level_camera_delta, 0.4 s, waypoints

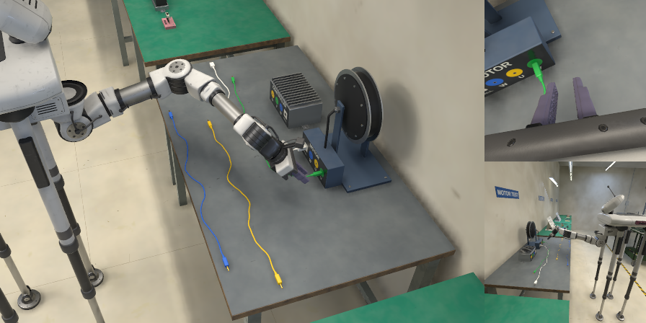R 180 1130 1136, 65 76 6, 8 0 -100, 24. Base. Camera 1222, -1 69 73, 100 1 0

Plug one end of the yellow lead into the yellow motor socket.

R447498393499555501503 B500500500
